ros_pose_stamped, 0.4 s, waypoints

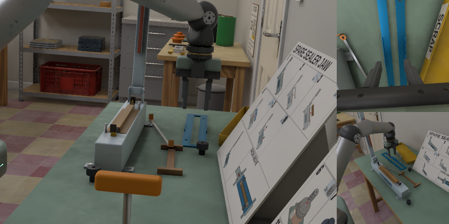R 612 225 69, 0 0 -100, 100 0 0, 44. Base. Camera 624 -1091 360, -6 97 -23, 99 8 7
pose: {position: {x: 0.6117, y: 0.2246, z: 0.0694}, orientation: {x: 0.707, y: 0.707, z: 0.002, w: 0.001}}
gripper: {position: 0.0439}
base: {forward: 0.0000, left: 0.0000, turn_left: 0.000}

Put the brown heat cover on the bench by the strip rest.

pose: {position: {x: 0.5311, y: 0.0997, z: 0.1232}, orientation: {x: 0.707, y: 0.707, z: 0.001, w: 0.001}}
gripper: {position: 0.0321}
base: {forward: -0.0001, left: 0.0000, turn_left: 0.000}
